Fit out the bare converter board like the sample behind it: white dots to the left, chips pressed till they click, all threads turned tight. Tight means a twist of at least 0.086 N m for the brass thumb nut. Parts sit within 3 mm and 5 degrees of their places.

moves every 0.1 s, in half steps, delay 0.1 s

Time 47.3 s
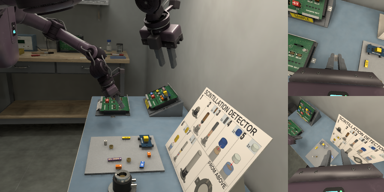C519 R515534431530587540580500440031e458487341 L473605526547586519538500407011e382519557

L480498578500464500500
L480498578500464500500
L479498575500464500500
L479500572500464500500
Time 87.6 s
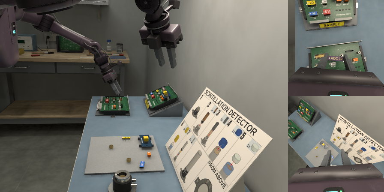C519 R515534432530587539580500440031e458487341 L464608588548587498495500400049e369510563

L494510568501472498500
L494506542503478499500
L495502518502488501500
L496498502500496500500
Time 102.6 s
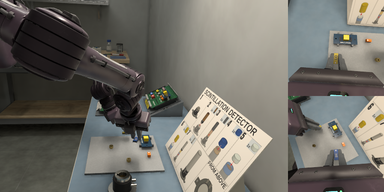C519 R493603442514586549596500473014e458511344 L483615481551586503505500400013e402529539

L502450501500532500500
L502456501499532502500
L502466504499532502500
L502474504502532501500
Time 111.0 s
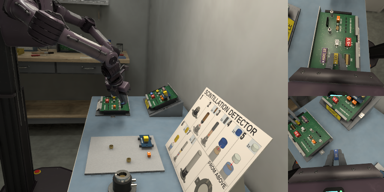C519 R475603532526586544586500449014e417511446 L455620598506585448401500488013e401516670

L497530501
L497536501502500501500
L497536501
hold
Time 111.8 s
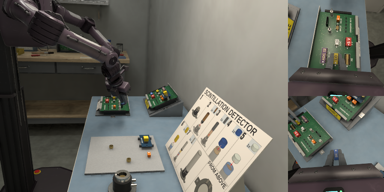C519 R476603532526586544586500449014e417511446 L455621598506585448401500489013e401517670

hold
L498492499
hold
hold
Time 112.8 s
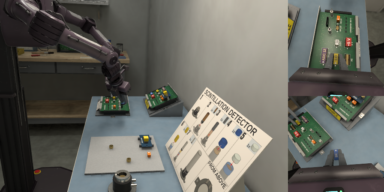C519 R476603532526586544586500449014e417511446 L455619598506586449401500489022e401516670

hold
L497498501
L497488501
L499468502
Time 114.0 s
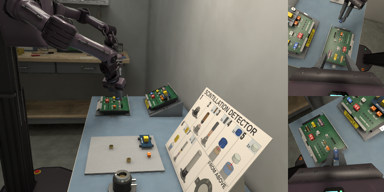C519 R464604556517586549595499469014e426516457 L456581602518586453406500465059e389500681

R451506595500476500500 L500404526500472500500
R451506595502476501500 L499406531502470501500
R450508597503476499500 L501410534502468501500
R451510595501472498500 L502420537500466500500
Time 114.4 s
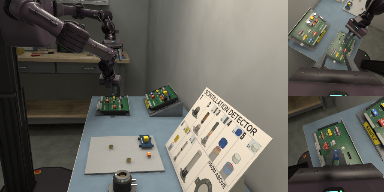C519 R454606578507585552599500487014e434521473 L456560609528586458417500444059e380494685

R453514593501470498500e528510588 L501432539500466500500
R460512579502470501500e520506578 L501448539502466501500
R470510552502476501500e510506557 L501466539502466501500
R482508527502484501500 L501478532500470500500
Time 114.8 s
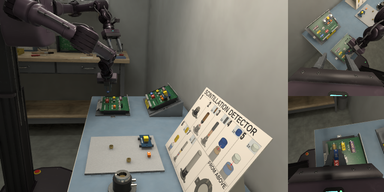C519 R445609596496585552600500508014e438523489 L457548618538587468435500424059e373491687

L498492521500476500500
L498498511500484500500
hold
L498498499
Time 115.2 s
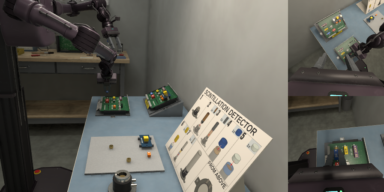C519 R445609597494585553599500511014e438523490 L457548622542587472445500417059e371491687

hold
R498498499
hold
hold
L497498493
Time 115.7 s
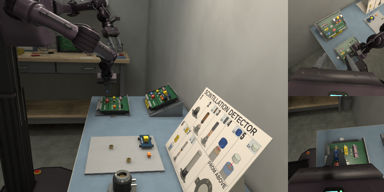C519 R445609597494585552599500511014e438523491 L457548622542587472445500417059e371491687

hold
hold
hold
R497514512501498498500
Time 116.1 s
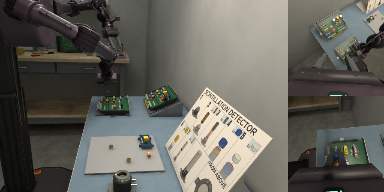C519 R445609597494585553599500511014e438523491 L457547621542587472445500417059e371491687

R495528523
R495534518
R499532509
R497524501
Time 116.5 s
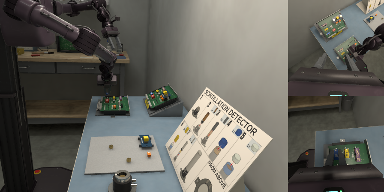C519 R444616601494585553599500512014e437527496 L457548622542587472445500417059e371491687

R498516496
R498512496
R497510498
R497508501
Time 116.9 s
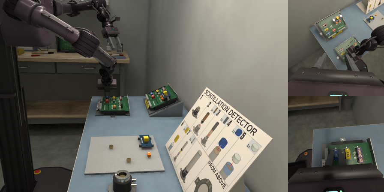C519 R444619601494585553599500512014e436528497 L457547621542587472445500417059e371491687

R498506499
R499506497498500499500
hold
hold
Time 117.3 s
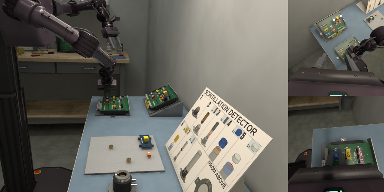C519 R444620601494585553599499512014e436528497 L457547621542587472445500417059e371491687

R499514497
R499522497
R499530497
R499538497
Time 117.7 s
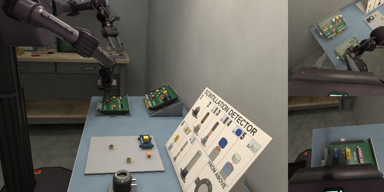C519 R444620601494584553599499512014e436529497 L456547621542587472444500417059e371491687

hold
hold
R498520496
R498508496
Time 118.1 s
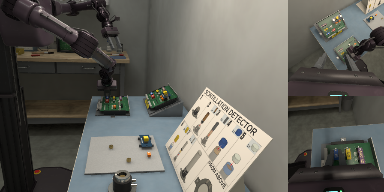C519 R444621601494584554599499512014e436529497 L457548621542587472444500417059e372491687

R498500496
R498494496498500499500
R499492497
hold
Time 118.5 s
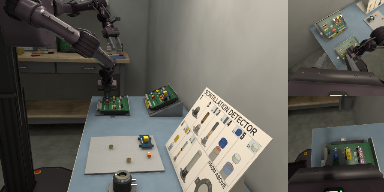C519 R444621601494585552599500512014e436529497 L457548622542587472445500417059e371491687

hold
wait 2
R499492497501500498510
R499492497501500498506
hold
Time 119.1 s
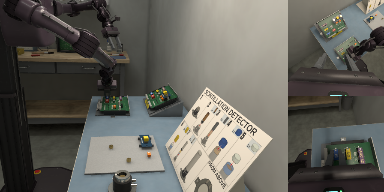C519 R444621601494585553599499512014e436529497 L457547622542587472445500417059e371491687

hold
hold
R496500492
R495496497
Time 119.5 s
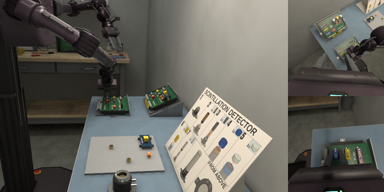C519 R444619601495585553599499512020e436528497 L457547621542587472444500417059e371491687

R497486498
R499470497500502500500
R499456494500504500500
R503458485500512500517
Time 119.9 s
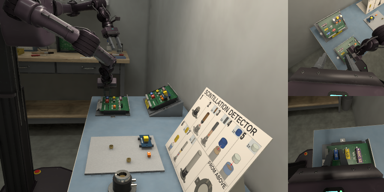C519 R444615601495585553599499511020e437526494 L457548621542587472445500417059e371491687

R513470470500526500500
R522482449500534500500
R529486431500536500500
R535490415500536500500
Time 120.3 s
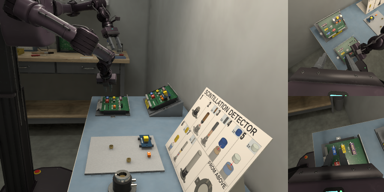C519 R448609593506585553600499491031e436525483 L457548621542587472445500417059e371491687

R539492406502534501500
R540492399502532501500
R540494397500530500500
R539496398500526500500
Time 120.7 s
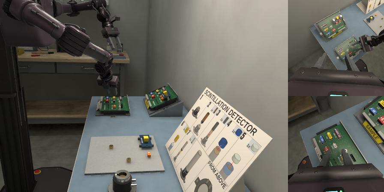C519 R457607572519585550594500465037e429522465 L457547621542587472444500417059e371491687

R539496398500526500500
R540498397500526500500
R540500397501524498500
R540498399501522498500
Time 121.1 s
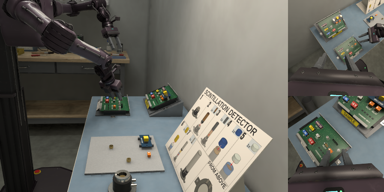C519 R466607549528585545585500447037e420517451 L457547621542587472445500417059e371491687

R539498398500522500500
R540500397500524500500
R539502398500524500500
R540502397500522500500
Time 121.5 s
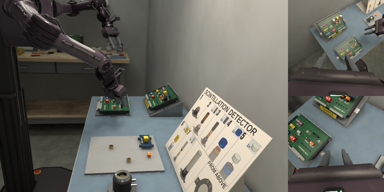C519 R475607526536584540574500433037e411513442 L457547621542587472445500417059e371491687

R539502398500522500500
R539504398500524500500
R539504398500524500500e484486487
R539504398499524497500e489486491
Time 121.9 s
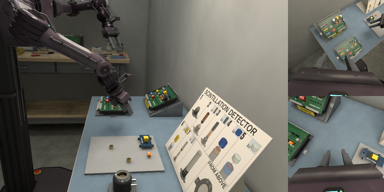C519 R484608504542584533561500421037e405509438 L457547621542587472445500417059e371491687

R539504398499524497500
R539506398500526500500
R537508397500526500500
R537508397500528500500
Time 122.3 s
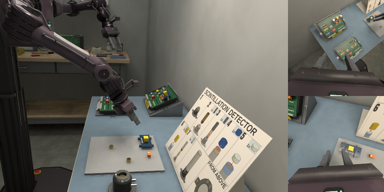C519 R493609481548584524545500411037e403508436 L457547621542587472445500417059e371491687

R537510397500532500500
R536512402498534499500
R534514409498534499500
R527514427501532498500
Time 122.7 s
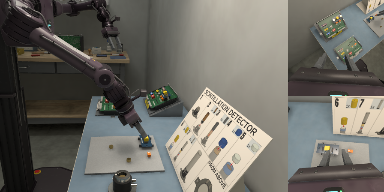C519 R502612458553584512522500402037e405510437 L457547621542587472445500417059e371491687

R516512451501526498500
R508506474498518499500
R502500489
hold
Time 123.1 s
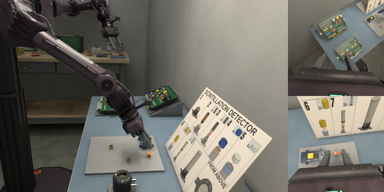C519 R506615448554584503505500400037e406512439 L457547621542587472445500417059e371491687

hold
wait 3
R498498503
hold
R498496503
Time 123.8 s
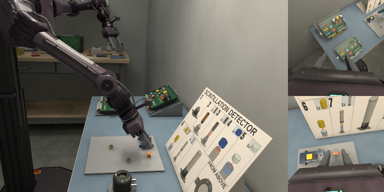C519 R506615448554584503505500400037e406512439 L457547621542587472445500417059e371491687

hold
hold
R503514502
R506530502
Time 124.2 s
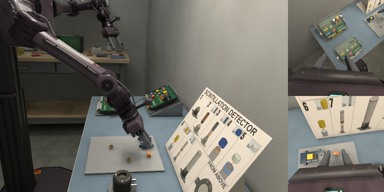C519 R506615449555584503505500400037e407513439 L457547621542587472445500417059e371491687

R505536503
R502532501
R499526502
R497516501
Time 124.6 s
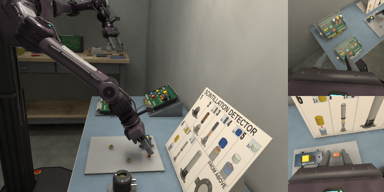C519 R507623449554584503505500400037e410518443 L457548621542587472445500417059e371491687

R497506501
hold
hold
R497498501500500500463
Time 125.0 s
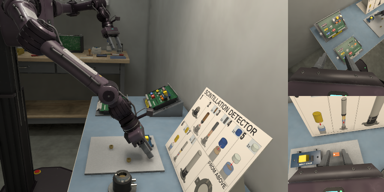C519 R507625449554584503505500400037e410518443 L457547621542587472445500417059e371491687

hold
hold
hold
hold
hold
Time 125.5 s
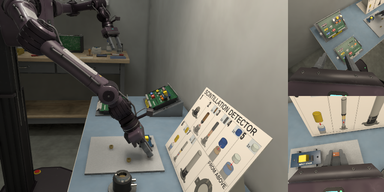C519 R507625449554584503505500400020e410518443 L457547621542587472445500417059e371491687

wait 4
R499488502
R499476502
R495458504
R492444512
